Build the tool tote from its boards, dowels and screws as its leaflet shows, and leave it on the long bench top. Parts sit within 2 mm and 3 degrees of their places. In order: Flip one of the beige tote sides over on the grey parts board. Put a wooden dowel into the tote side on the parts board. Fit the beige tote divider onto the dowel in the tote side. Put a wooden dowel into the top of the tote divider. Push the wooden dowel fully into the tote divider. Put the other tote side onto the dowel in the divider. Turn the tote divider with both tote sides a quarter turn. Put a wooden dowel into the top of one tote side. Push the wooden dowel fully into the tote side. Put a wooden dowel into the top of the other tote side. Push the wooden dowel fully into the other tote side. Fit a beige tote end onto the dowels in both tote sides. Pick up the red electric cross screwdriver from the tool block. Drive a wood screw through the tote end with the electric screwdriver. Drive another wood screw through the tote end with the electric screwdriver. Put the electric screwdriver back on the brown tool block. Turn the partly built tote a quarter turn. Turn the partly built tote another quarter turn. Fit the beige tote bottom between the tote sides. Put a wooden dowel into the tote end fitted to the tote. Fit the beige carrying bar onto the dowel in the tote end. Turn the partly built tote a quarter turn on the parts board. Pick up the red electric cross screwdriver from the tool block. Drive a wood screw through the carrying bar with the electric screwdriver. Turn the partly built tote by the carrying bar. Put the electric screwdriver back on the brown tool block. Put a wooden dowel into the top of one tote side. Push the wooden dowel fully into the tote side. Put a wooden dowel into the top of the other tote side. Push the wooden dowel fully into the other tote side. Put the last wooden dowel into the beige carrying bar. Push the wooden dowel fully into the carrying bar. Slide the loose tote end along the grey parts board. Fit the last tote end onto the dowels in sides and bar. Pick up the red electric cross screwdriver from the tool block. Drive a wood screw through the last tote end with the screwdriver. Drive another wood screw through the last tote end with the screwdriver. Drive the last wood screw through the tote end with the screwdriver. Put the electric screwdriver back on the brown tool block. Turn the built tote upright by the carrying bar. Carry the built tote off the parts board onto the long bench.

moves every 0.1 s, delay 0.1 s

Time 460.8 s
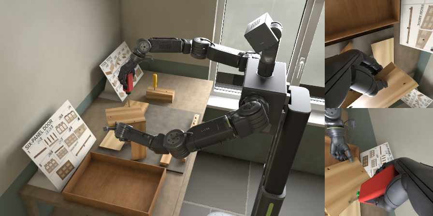C535 R459717611499600501418499443033t500519602i523561605m507568605r489566603l477561592e551679634 L444759575475500597500400500009t514470604i520449606m505449605r492464547l482465543e517716493

hold
R501515503
hold
hold
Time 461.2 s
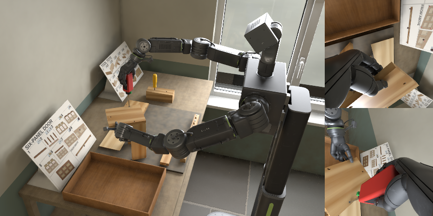C535 R459717610499600501418499443033t499519602i522562605m506568605r489566603l477561592e551679634 L444759575475500597500400500009t514470604i520449606m505449605r492464547l482465543e517716493

R500515504
hold
hold
hold
hold
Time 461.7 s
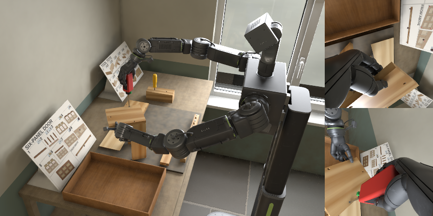C535 R459717611499600501418499443033t499519602i521562605m506568605r489566603l477561592e551679634 L444759575475500597500400500009t514470604i520449606m505449605r492464547l482465543e517716493

hold
R500516504
hold
hold
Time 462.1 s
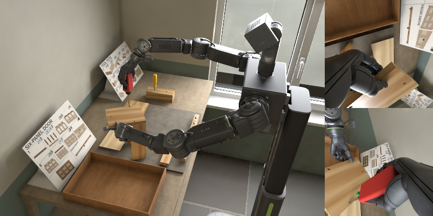C535 R459717611499600501418499443033t499519602i521562605m506568605r488566603l477561592e551679634 L444759575475500597500400500009t514470604i520449606m505449605r492464547l482465543e517716493

R500512504
R500507504 Lt507457467
R501498504
R503488503
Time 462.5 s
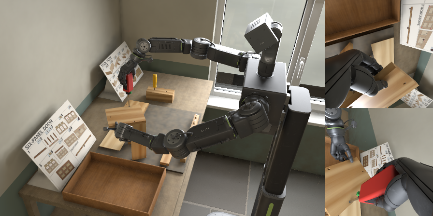C535 R459717611499600501418499443033t499520602i521562605m506568605r488566603l477561592e550679634 L444759575475500597500400500009t514470604i520449606m505449605r492464547l482465543e517716493

R512477504
R523467504502503500500
R539466505501503500500
R551471506501504500500e536483541
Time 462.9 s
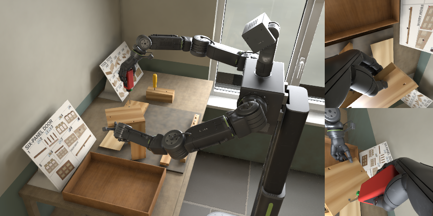C535 R461712612500600501416501445034t501519602i521563605m506568605r488565603l477561592e553676638 L443759575475500597500400500009t513471604i520449605m505449604r492464547l482465543e517716491

R561481508500504500500e542488545
R566489510500504500500e547492544
R568494510500504499500e551498541
R569497510500504499500t516548472i496472490r502491498e552499536
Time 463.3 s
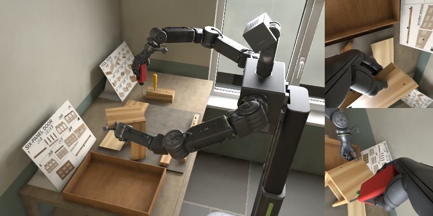C535 R476704614499600502414501449034t501519602i521563605m506568605r488565603l477561592e568672653 L444759575475500597500400500009t513471604i520449605m505449605r492464547l482465543e517716491

R570498509500504499500e552502531
R570498510500504499500e554502527
R570497510500504499500e555504523
R569498510500504499500e556505519
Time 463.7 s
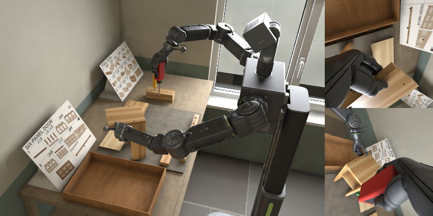C535 R502704618499600503411501454034t500519602i521563605m505568605r488565603l477561592e587672665 L444759575475500597500400500009t513471604i520449605m505449605r492464547l482465543e517716492

R568499510500504499500
R565503509500504499500
R557512509500504499500
R546524508500503499500
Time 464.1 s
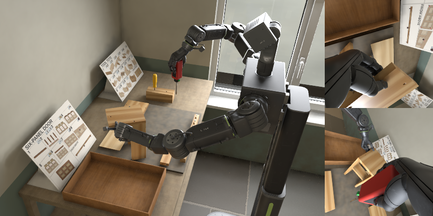C535 R525704622499600503409501458034t500519602i521563605m505568605r488565603l477561592e608674671 L444759575475500597500400500009t513471604i520450605m505449605r492464547l482465543e517716492

R531539508
R520552507500501499500
R512560507500501499500t516548473
R510564507
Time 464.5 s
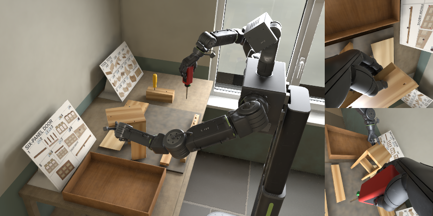C535 R538716625500600503408501461034t500519602i521563605m505568605r488565603l477561592e622680672 L444759575475500597500400500009t513471604i520449605m505449605r492464547l482465543e517716492

R511564505
R514564503500501500500
R517563500
R519561497
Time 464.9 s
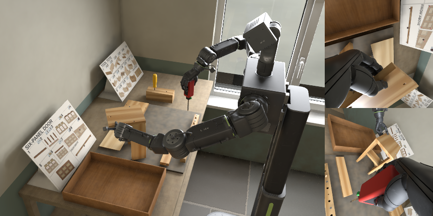C535 R541738627501600502408502462034t500519602i521562605m505568605r488565603l477561592e627685672 L444759575475500597500400500009t513471604i520450605m505449605r492464547l482465543e517716492

R518556495
R516550495501500500500
R511541496t515548473r503491498
R507532497
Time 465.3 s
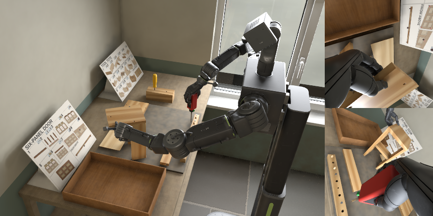C535 R547759626501600502407502462034t500519602i521562605m505568605r488565603l477561592e627688671 L444759575475500597500400500009t513471604i520450605m505449605r492464547l482465543e517716492

R503522498
R502513499e491502501
R501506499
R501501499
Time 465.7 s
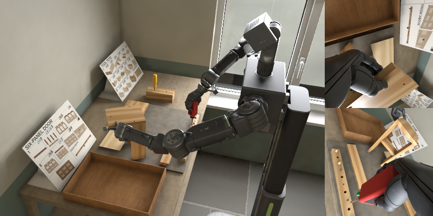C535 R548769626501600503407502462033t499519602i521562605m505568605r488565603l477561592e624691672 L444759575475500597500400500009t513471604i520450605m505449605r492464547l482465543e517716492

hold
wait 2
Rt516547474i496473490m499479494
R500498498
R499498497
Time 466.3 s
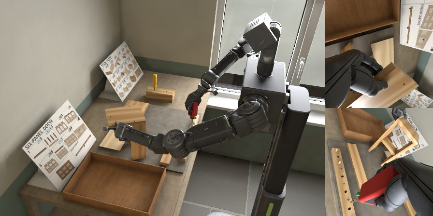C535 R548769626501600503407502462033t499519602i521562605m506568605r488565603l477561592e624690672 L444759575475500597500400500009t513471604i520449605m505449605r492464547l482465543e517716492

hold
hold
hold
R502499499499500501500
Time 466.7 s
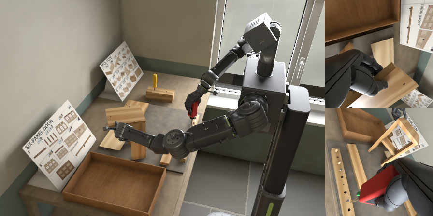C535 R547769626501600503407502462033t499519602i520562605m506568605r488565603l477561592e623690672 L444759575475500597500400500009t513471604i520449605m505449605r492464547l482465543e517716492

R503500499498500501500
R503502500497501502500
R503504500496501502500
R503505500496500502500
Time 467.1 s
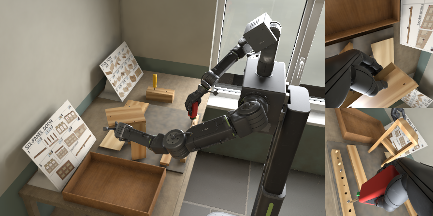C535 R548770626499600500407500463033t499519602i520562605m506568605r488565603l477561592e624690672 L444759575475500597500400500009t513471604i520449605m505449605r492464547l482465543e517716492

R503505499
R502505498
R501505498
R501504499
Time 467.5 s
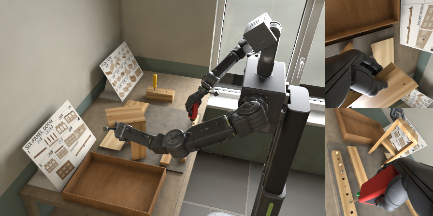C535 R548772626498600497407497463033t499519602i520562605m506568605r488565603l477561592e625691672 L444759575475500597500400500009t513471604i520449605m505449605r492464547l482465543e517716492

R501504499
R501504500
hold
hold
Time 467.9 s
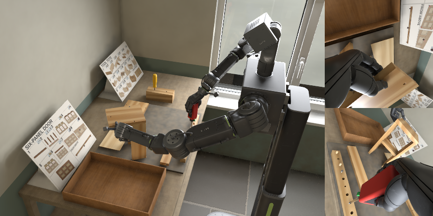C535 R548773626498600497407497463033t499519602i520562605m506568605r488565603l477561592e624691672 L444759575475500597500400500009t513471604i520449605m505449605r492464547l482465543e517716492

hold
hold
hold
hold
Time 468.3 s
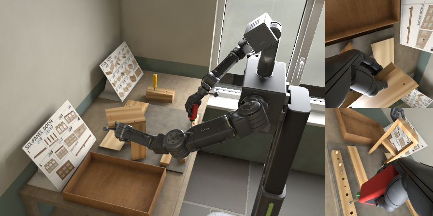C535 R548773626498600497407497462033t499519602i520562605m506568605r488565603l477561592e624691672 L444759575475500597500400500009t513471604i520449605m505449605r492464547l482465543e517716492

R502503500500501500500
hold
hold
hold
